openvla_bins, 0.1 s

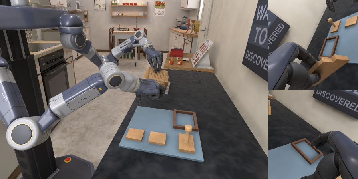R 67 37 722, 19 66 73, 91 -40 12, 78, tips 15 0 125, 24 93 126, 7 93 126, -10 40 66, -21 39 60. L 124 -110 988, 23 95 21, -45 -9 89, 7, tips 15 -33 125, 24 -54 126, 7 -56 125, -10 -42 56, -22 -42 51. Camera 477, 2 -92 -39

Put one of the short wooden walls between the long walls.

125 133 129 123 133 135 208 128 128 128 128 128 128 128 128 128 128 128 128 128 128 128 130 125 142 136 117 122 0 128 128 128 128 128 128 128 128 128 128 128 128 128 128 128
